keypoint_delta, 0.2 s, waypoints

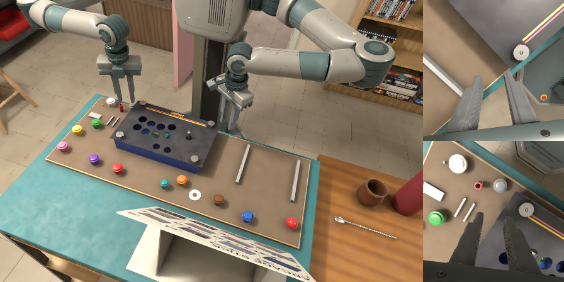R -247 706 757, -1 100 -1, 100 1 9, 32. L 115 714 676, -1 100 0, -61 -1 79, 32. Base. Camera 825, 6 77 63, 100 -8 0

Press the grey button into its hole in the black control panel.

R499514539508501482495500523 L500500500500500500500500500 B500500500
